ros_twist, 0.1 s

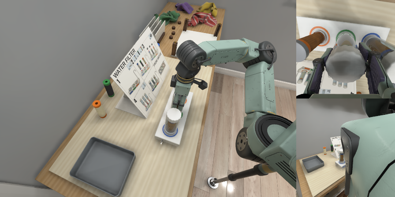R 538 91 161, 1 0 -100, -66 75 0, 57. Base. Camera 299 396 685, 50 -31 -81, -55 -84 -2

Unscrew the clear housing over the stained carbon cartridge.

twist: {linear: {x: 0.000, y: 0.000, z: 0.000}, angular: {x: 0.00, y: 0.00, z: 0.00}}
gripper: {position: 0.048}
cmd_vel: {linear: {x: 0.000, y: 0.000}, angular: {z: 0.00}}
